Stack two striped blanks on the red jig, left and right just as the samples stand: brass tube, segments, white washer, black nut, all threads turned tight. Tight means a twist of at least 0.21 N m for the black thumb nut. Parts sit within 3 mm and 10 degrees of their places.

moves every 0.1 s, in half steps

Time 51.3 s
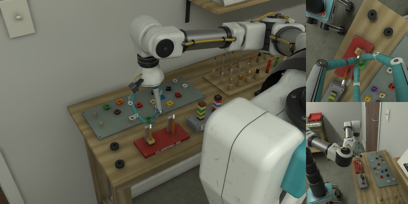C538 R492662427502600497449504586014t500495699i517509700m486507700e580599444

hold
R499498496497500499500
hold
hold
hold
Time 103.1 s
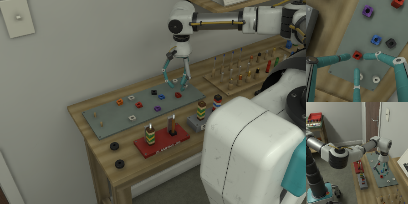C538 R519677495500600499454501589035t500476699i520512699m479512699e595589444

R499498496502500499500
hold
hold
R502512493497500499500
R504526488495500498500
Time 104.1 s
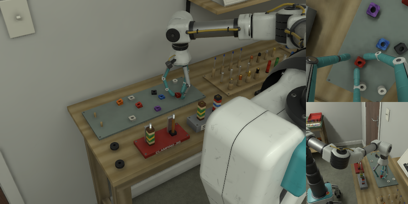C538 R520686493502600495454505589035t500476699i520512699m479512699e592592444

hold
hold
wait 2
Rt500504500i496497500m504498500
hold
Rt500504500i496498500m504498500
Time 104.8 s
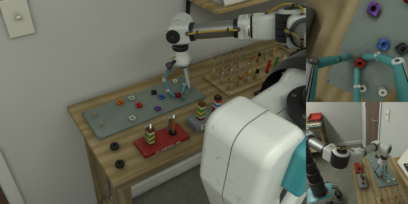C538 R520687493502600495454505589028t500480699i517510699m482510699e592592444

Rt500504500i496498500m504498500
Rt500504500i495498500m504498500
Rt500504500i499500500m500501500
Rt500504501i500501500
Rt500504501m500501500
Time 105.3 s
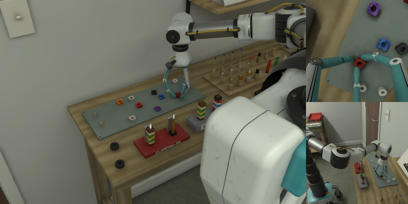C538 R520687493502600495455505589022t500486700i516509700m483510700e592592444

Rt500505500
Rt500506500
Rt500506500
Rt500506500
Rt500502499i495497499m505497499
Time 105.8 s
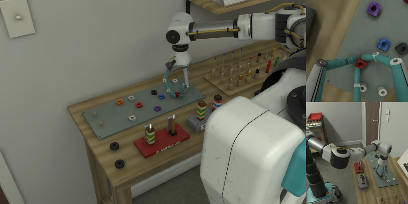C538 R520687493502600495455505589016t500495700i516509700m482510700e592592444

Ri494497498
R499488496t500501499i493497498m507497498
R501470496i495499499m505499499
R498450484i495499499
R496434465
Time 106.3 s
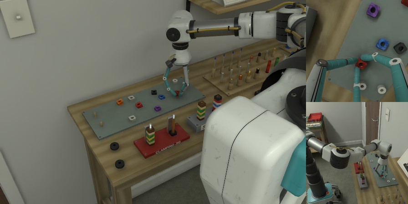C538 R520684492502600495455505589014t500495699i515508700m483509700e593591444

R491428438m506499499
R486430412500498500500
R483434392500496500500i494499499
R482438383
R481440380500496500500t500501500
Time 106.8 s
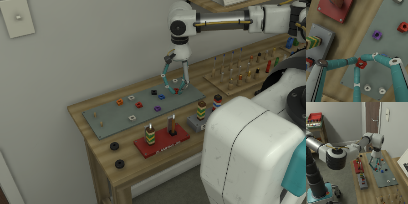C538 R517671476502600496453504588014t500495699i515508700m484510700e600586443

R483442379499496498500e520480497
R481450375e516480498
R481462373499496498500
R481478375498496501500
R483490385498496501500
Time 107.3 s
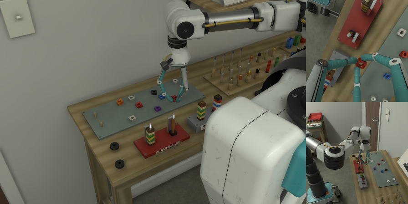C538 R513662452503600497451504587014t500495700i515508700m484510700e602584443

R485498404498496501500
R488500426
R493500450
hold
hold
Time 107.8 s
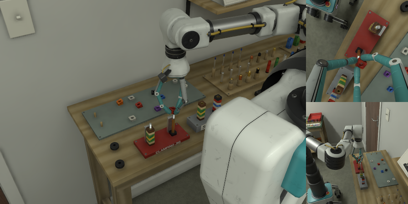C538 R511662438502600496449504586014t500495700i515508700m484510700e601585443

hold
hold
R499498492500504500500
R502502487500506500500
R502508487500506500500
R501514491
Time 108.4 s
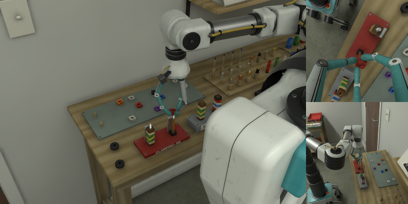C538 R511663437502600496451505587014t500495700i515508700m484510700e601585443

R501520496
R501524497500502500500
R499526498
R501528496
R499530496
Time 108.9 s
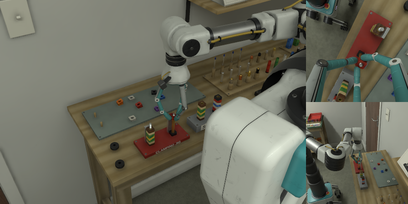C538 R512668436502600496453505588014t500495700i515508700m484510700e601588443

R499530496
R499534498
R499542498
R499550496
R501554496
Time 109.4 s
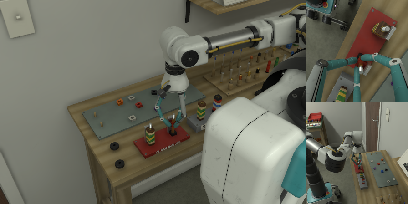C538 R512675436502600496453505588014t500495700i515508700m483509700e600591442

R501548497
R501538497
R499522498
hold
hold
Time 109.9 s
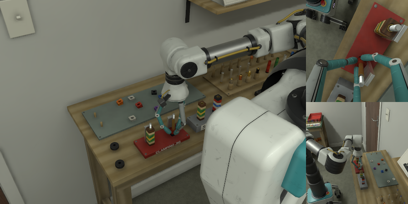C538 R512683436502600496453505588014t500495700i515508700m483510700e600594442

hold
hold
Ri497499499m503499499
R501498496t500501500i500500501m500500501
Rt500499500i501501500m499501500
Rt500498500i501501500m499501500
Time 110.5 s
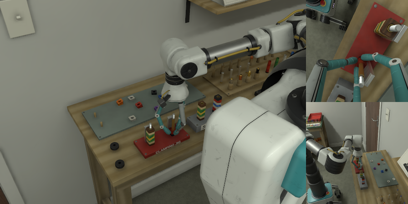C538 R512683436502600496453505588016t500495700i516509701m482510701e600594442

Rt500497500i502501499m498501499
Rt500496500i502501500m498501500
Rt500488500i506504500m494504500
Rt500484500i507504500m493504500
Ri504503499m496503499
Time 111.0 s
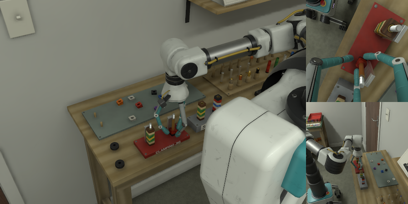C538 R512683436502600496453505588035t500481700i522513700m476514700e600595442

Rt500495500i500500499m500500499
Ri498499500m503498500
Ri498499500m503498500
Rm503498500
R501496496
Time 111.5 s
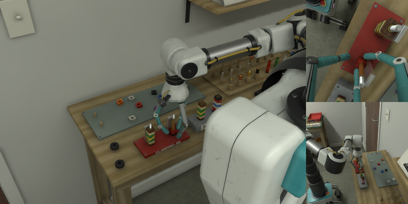C538 R512683436502600496453505588036t500476700i521512700m479512700e600595442

hold
R501494496
R501482496e505484502
R501466496
R501442496
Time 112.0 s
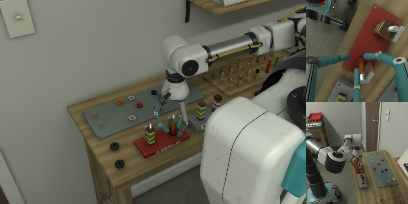C538 R512680436502600496453505588035t500476700i521512700m479512700e600593442

R501418496
R496398499
R487388505
R464406519502498499500
R433444539
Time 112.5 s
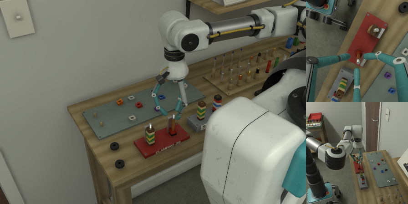C538 R509662438502600497452504588035t500476700i521512700m479512700e600586443

R407486556502496499500
R395518563503496501500e406512516
R393536563e402518511
R397550562505498502500e406522506
R402560558505498502500
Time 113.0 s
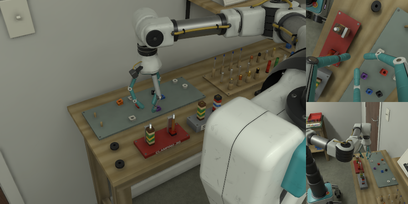C538 R489667450502600497451503587035t500476700i521512700m479512700e581588447

R409562555505496502500
R423556546505496502500
R439544537
R457530524
hold
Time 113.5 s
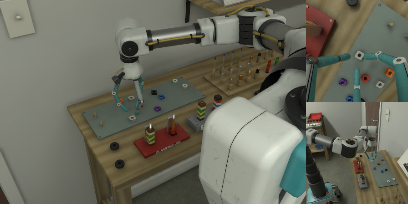C538 R475677459501600499449501586035t500476700i521512700m479512700e565593445

R489504504
R496498499503500501500
hold
hold
R502512493497500499500
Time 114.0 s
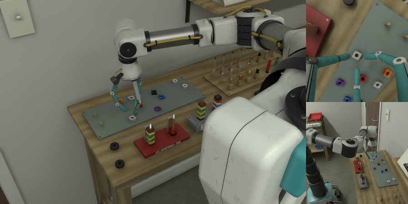C538 R474677460501600500449500586035t500476700i521512700m479512700e564594445

R505528490494500496500
R507540489492500496500
R505544490494502496500
R504540492
R502532493
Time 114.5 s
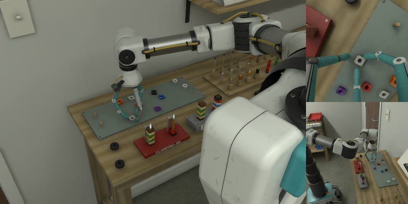C538 R475685458503600496450505586035t500476700i521512700m479512700e563597444

R501518496500500500500
hold
R501502497
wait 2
Rt500506500i496497500m505497500
hold
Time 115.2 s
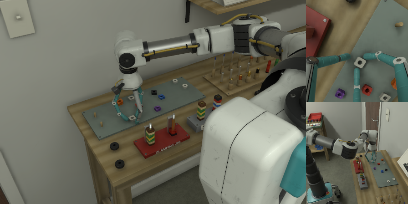C538 R475687458503600496450505586033t500478700i520512699m480511700e562598444

Rt500506500i496498500m505497500
Rt500506500i496498500m505497500
Rt500506500i499500500m501500500
Rt500506500
Rt500506500
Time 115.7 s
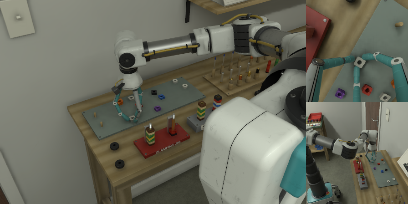C538 R475687458503600496450505586021t500488700i518510700m484509700e562598444

Rt500506500
Rt500502500
Rt500501499i496498499m505498499
R499490498
R499474498t500501499m504498499e504482505
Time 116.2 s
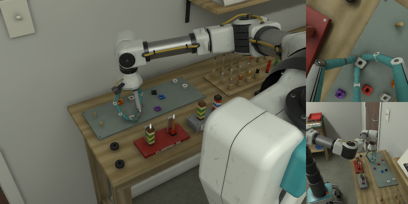C538 R475687458503600496450505586017t500492699i517509699m484509700e562598444

R508450493498500501500i497499499
R523430486497500503500
R544418474496500508500
R568416463495500510500
R582416456494500513500
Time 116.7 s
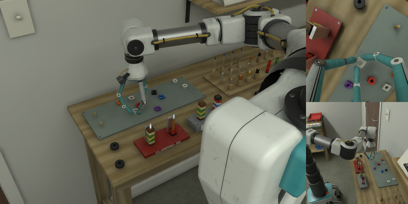C538 R481675455500600494449505586017t500492699i517509699m484509700e572593446

R591420451492500513500
R596428447490500514500
R603442442489500512500
R603460442489500512500e635468473
R595480445491500512500
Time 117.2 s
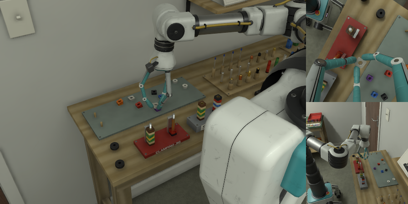C538 R499662445490599489449504586017t500492699i517509699m484509700e598587444

R581494454493498509500
R561500463494498506500
R540500475
hold
R507498491498500501500
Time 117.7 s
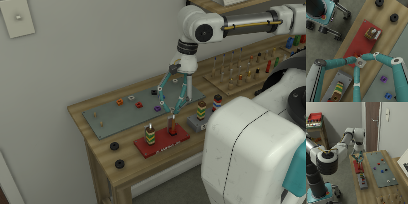C538 R511661438485598486448504585017t500492699i517509699m484509700e613584439

hold
hold
R501498497
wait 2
R503504497503496501500
R504508494503492501500m503498499
